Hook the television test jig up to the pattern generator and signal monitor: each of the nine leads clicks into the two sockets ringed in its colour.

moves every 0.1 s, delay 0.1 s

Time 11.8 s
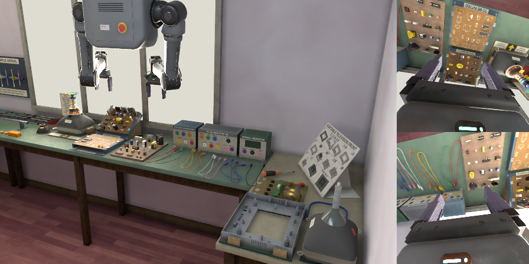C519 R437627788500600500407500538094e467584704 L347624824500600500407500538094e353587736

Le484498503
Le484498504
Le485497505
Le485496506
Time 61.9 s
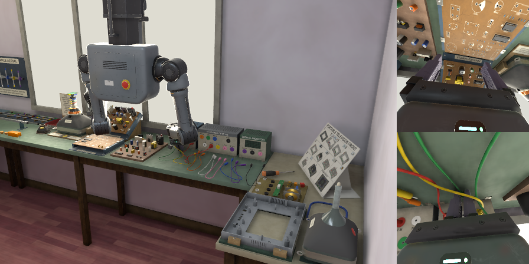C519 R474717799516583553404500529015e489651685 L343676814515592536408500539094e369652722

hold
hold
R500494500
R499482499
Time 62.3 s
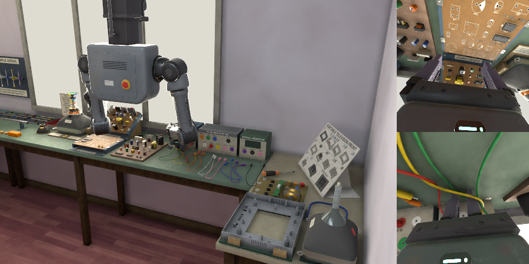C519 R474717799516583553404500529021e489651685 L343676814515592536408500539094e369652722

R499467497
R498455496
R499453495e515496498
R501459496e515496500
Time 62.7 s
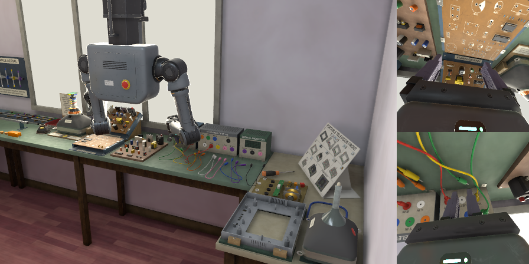C519 R473701797516583553404500529021e492650683 L343676814515592536408500539094e369652722

R511471494497500501500e504499495
R525483489493500502500
R538495485490500503500
R546505483489500504500
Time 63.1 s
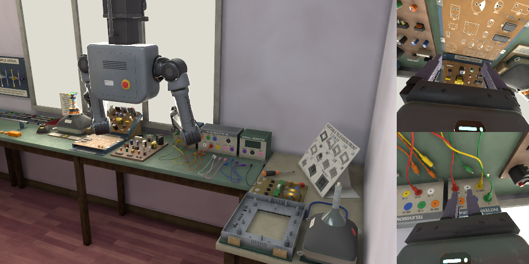C519 R481690793514587547404500529021e493650680 L343676814515592536408500539094e369651722

R544516484491500503500
R537526487
R529528491
R519523493
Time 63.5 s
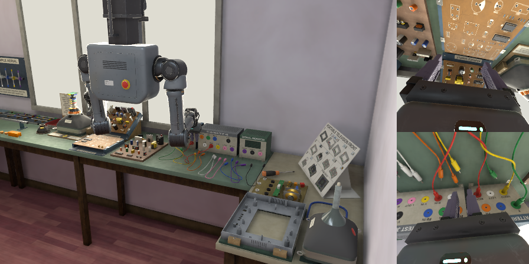C519 R498698787511592538404500528021e478652678 L343676814515592536408500539094e369651722

R510513497
R503505500
hold
hold
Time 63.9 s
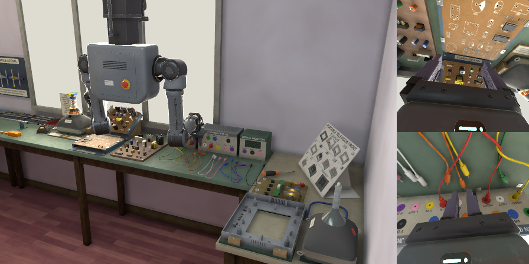C519 R502704786511592538404500528021e476652677 L343676814515592536408500539094e369651722

hold
hold
R502503504499497500500
R504508507499494500500
R503514508500493500500
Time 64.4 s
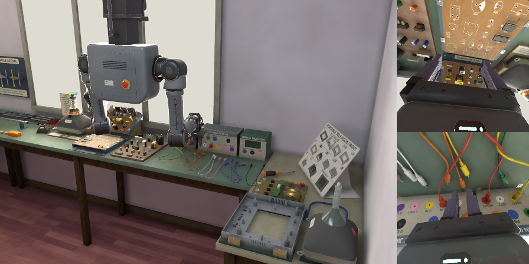C519 R503704786511592537404500527021e477652678 L343676814515592536408500539094e369651722

R503520506500493500500
R502523503500495500500
R501522502
R500518500
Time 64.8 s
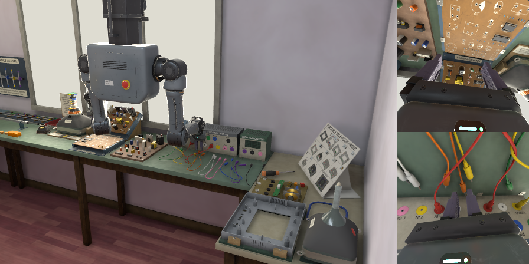C519 R504712789507592538402500517021e476652682 L343676814515592536408500539094e369651722

R500513499500500500479
R499507500
hold
R499500501
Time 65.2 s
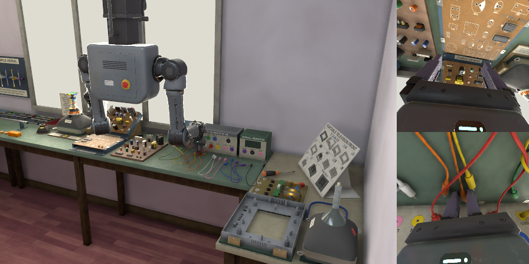C519 R504718789507592538401500517014e477652682 L343676814515592536408500539094e369651722

R499500500
hold
hold
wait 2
R500489498500501500500
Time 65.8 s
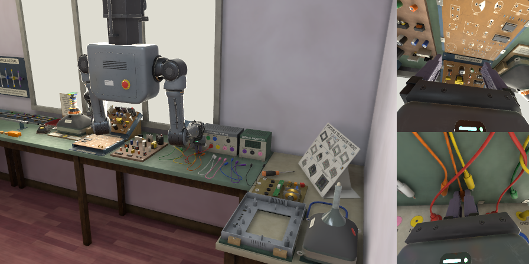C519 R503718789507592538401500517013e477652682 L343676814515592536408500539094e369651722

R498477497500503500500
R493470498500504500500
R487467501500504500500
R476469508500507500500
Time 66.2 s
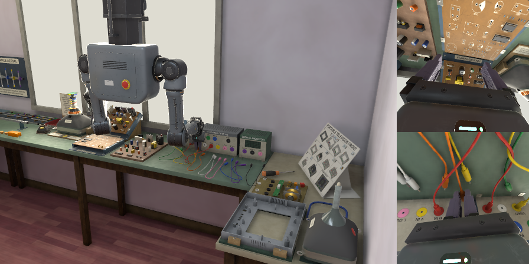C519 R502710788508592538402500521013e476652680 L343676814515592536408500539094e369651722

R465475513500511500500
R462481515500512500500
R467486514500510500500
R480491515500506500500
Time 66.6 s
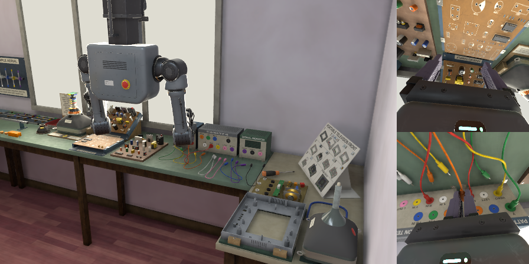C519 R488698793514592536406500535013e484651683 L343676814515592536408500539094e369651722

R491495516
R499498514500500501500
R503499511
R504500510
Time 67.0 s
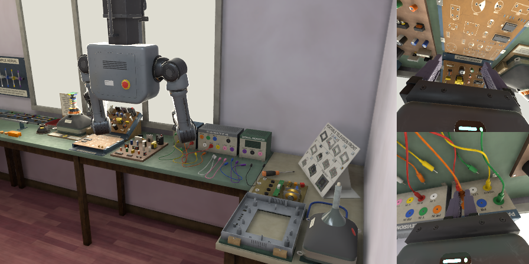C519 R483695799516592536408500540013e486650691 L343676814515592536408500539094e369651722

R504500510
R504499508
R503499506
hold
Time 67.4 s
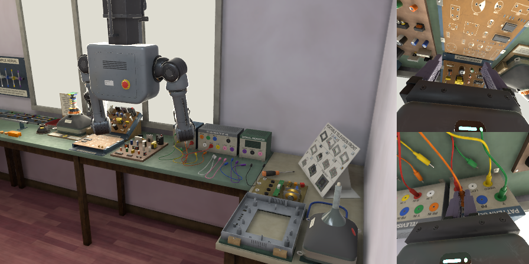C519 R485695803515592535408500540013e485650694 L343676814515592536408500539094e369651722

R501499503
hold
hold
hold
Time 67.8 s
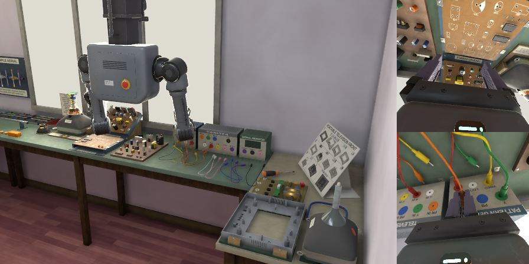C519 R485695804515592535408500540013e485650695 L343676814515592536408500539094e369651722

hold
R501498505502500499500
R503497509
R504496511502500499500
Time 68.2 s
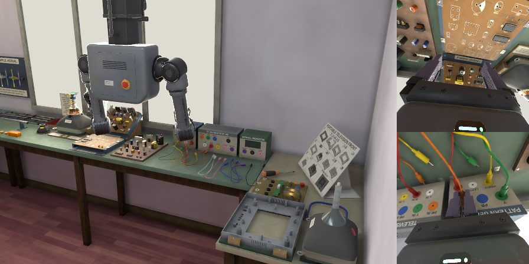C519 R485695804516592536408500540013e485650695 L343676814515592536408500539094e369651722

R505495513503500499500
R506494514504500499500
R506493515505500499500
R507493516
